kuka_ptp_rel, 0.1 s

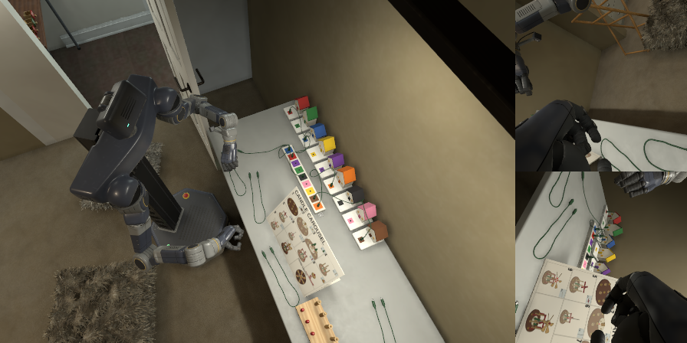R joints 71 35 -59 109 75 -78 -102, 496 -217 261, 76 7 -65, -9 100 0, 11, tips 17 28 107, 17 66 108, 7 44 74, -10 40 66, -21 39 59. L joints 82 44 -89 122 78 -81 -71, 353 143 198, 33 -7 -94, 16 99 -2, 12, tips 18 -28 106, 18 -65 107, 7 -44 75, -10 -41 66, -21 -39 59. Torso joints 617. Base. Camera 679 -532 1607, -13 43 -89, 97 23 -3

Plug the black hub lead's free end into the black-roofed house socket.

R: GRIP(11.8)
L: PTP_REL {A1 -1.52, A2 1.91, A3 1.16, A4 -5.90, A5 3.27, A6 -3.36, A7 -2.26}
L: GRIP(12.2)
